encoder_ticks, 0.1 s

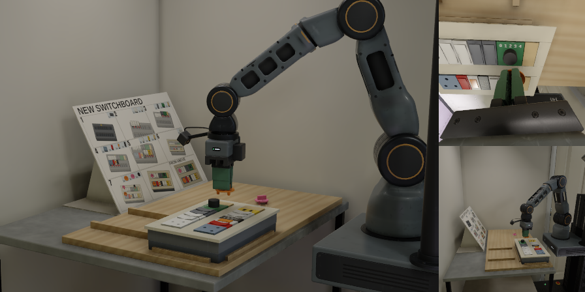R joints -24 12 117 0 51 11, 415 156 127, 0 0 -100, 22 -98 0, 5. Torso joints 496. Base. Camera -374 1537 504, 49 -85 -18, -86 -50 1
1778,2189,3374,2046,2627,2176,5,496,0,0,2048

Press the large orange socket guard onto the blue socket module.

1705,2197,3363,2054,2630,2011,0,496,0,0,2048
